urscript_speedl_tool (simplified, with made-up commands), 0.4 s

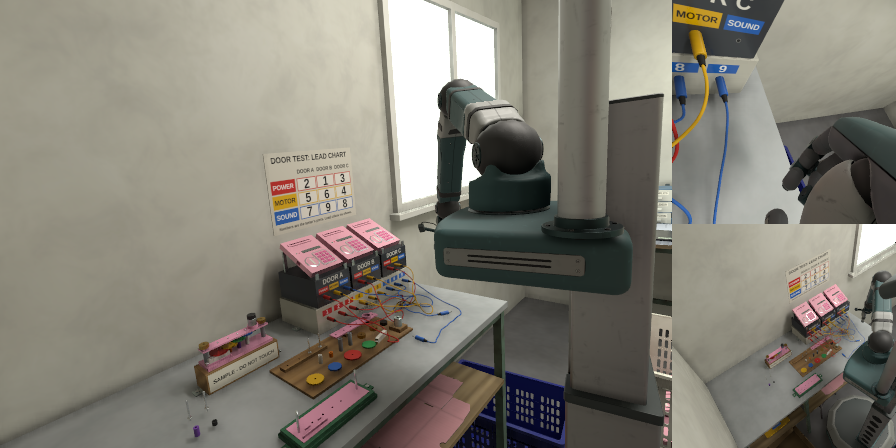R 328 418 1217, -9 96 -25, 16 26 95, 11, tips 17 28 106, 17 65 108, 6 43 74. Camera 527, -2 18 98, 99 10 0

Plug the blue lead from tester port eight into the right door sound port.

speedl(in_tool([-0.065, -0.092, -0.006, 0.34, -0.90, -1.37]), a=5)
rq_move(227)
set_thumb([0.000, 0.000, 0.000])
set_index([0.000, 0.000, 0.000])
set_middle([0.000, 0.000, 0.000])
